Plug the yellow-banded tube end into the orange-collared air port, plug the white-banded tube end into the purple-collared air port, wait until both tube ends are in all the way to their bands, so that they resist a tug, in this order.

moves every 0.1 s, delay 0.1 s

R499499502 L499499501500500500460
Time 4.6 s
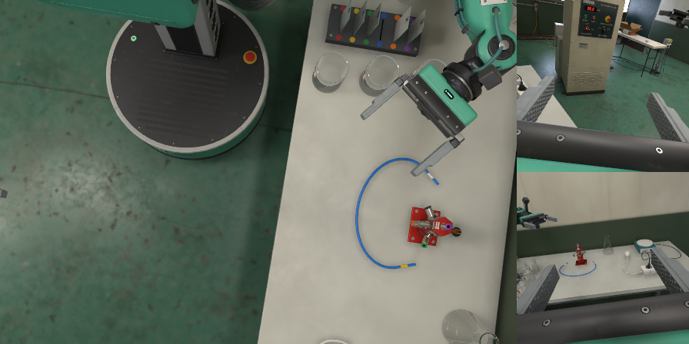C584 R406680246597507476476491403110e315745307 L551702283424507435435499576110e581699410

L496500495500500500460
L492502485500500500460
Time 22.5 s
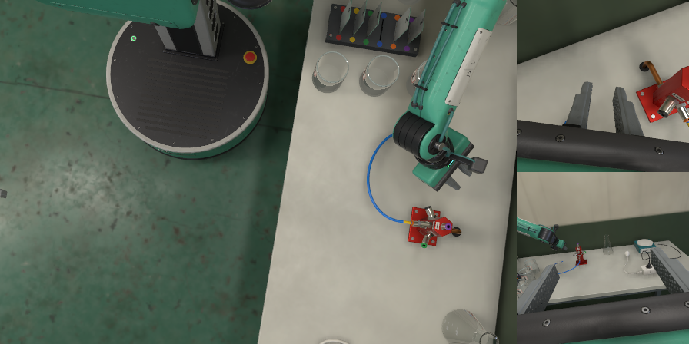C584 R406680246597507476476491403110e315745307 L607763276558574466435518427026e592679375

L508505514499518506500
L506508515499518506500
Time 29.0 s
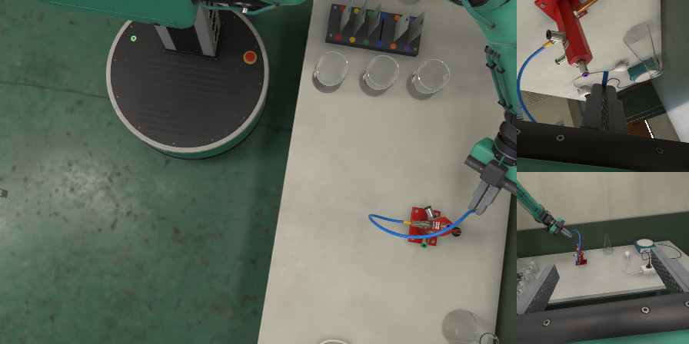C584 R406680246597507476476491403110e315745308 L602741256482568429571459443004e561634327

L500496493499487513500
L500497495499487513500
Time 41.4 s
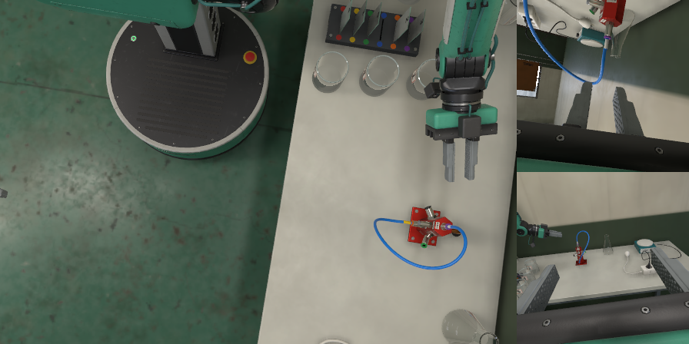C584 R406680246597507476476491403110e315745307 L592732271510538408599500510026e560627349

hold
hold
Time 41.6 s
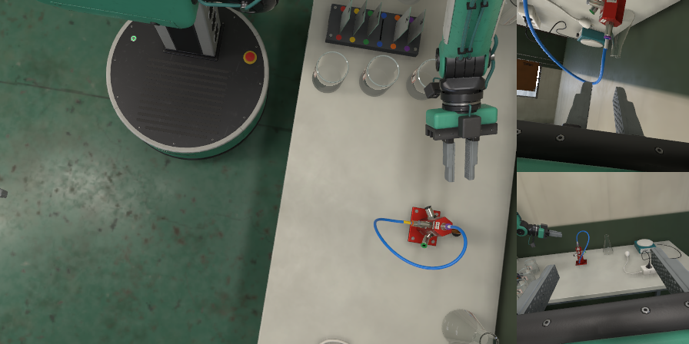C584 R406680246597507476476491403110e315745307 L592732271510538408599500510026e560627349

hold
hold
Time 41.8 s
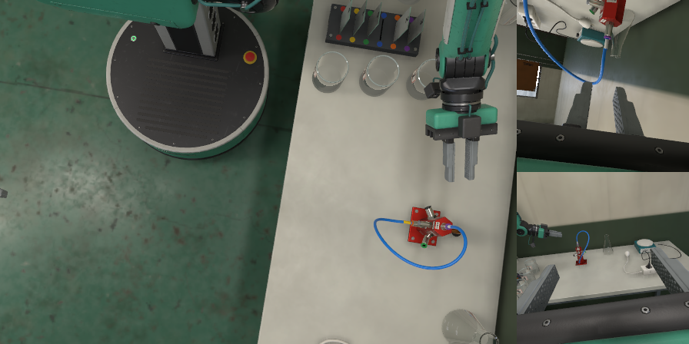C584 R406680246597507476476491403110e315745307 L592732271510538408599500510026e560627349

done
